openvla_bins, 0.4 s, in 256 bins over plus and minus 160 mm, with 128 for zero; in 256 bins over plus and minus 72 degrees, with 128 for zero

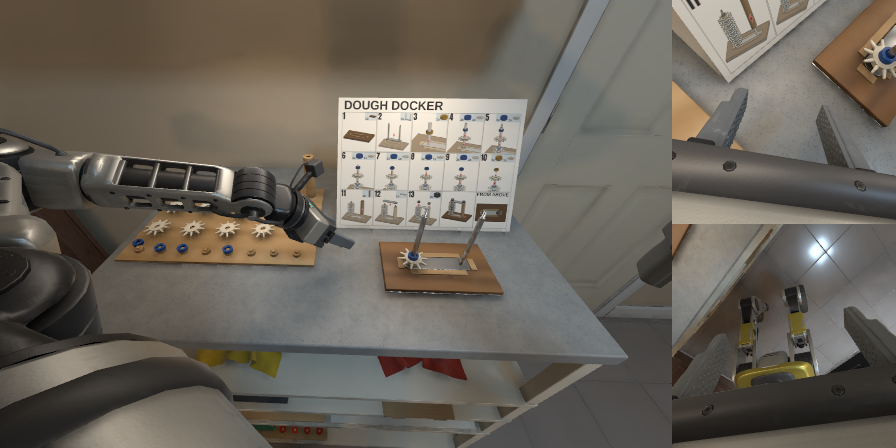R 260 48 136, 0 77 64, 82 37 -44, 110. L 4 17 531, 61 30 73, 52 55 -66, 68. Base. Head 35 40. Camera 413, 0 -77 -64

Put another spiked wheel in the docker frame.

128 128 128 128 128 128 255 56 111 144 128 127 128 157 128 128 128 128 128
